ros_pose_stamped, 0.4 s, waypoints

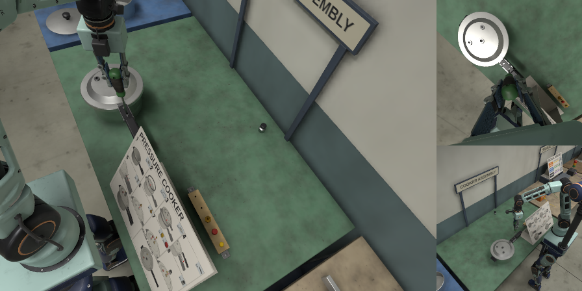R 320 314 1168, -1 0 -100, 88 -47 -1, 30. Base. Camera 246 -271 1767, 32 39 -86, 86 -49 10
pose: {position: {x: 0.3200, y: 0.3140, z: 1.1685}, orientation: {x: -0.858, y: -0.514, z: 0.004, w: 0.003}}
gripper: {position: 0.0303}
base: {forward: 0.0000, left: 0.0000, turn_left: 0.000}

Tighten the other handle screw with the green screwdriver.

pose: {position: {x: 0.3198, y: 0.3125, z: 1.1679}, orientation: {x: -0.986, y: -0.169, z: 0.001, w: 0.001}}
gripper: {position: 0.0210}
base: {forward: 0.0000, left: 0.0001, turn_left: 0.000}
